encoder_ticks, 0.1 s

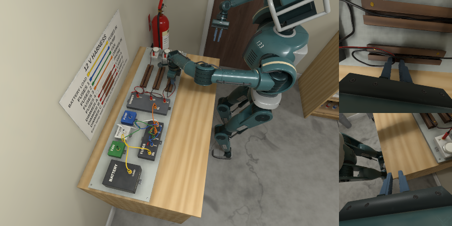R joints 57 97 -69 127 122 -59 113, 306 -275 146, 4 62 -78, 100 -9 -2, 17. L joints 94 13 -118 70 104 -66 46, 534 67 42, 0 0 -100, -14 -99 0, 20. Torso joints 441. Base. Camera 382 908 1019, 11 -52 -85, -98 -22 1
2696,3154,1260,3495,3438,1372,3330,17,3116,2192,708,2849,3228,1296,2569,20,441,0,0,2048

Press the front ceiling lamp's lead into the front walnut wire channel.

2696,3154,1260,3495,3438,1372,3330,17,3113,2192,707,2849,3225,1299,2571,20,441,0,0,2048
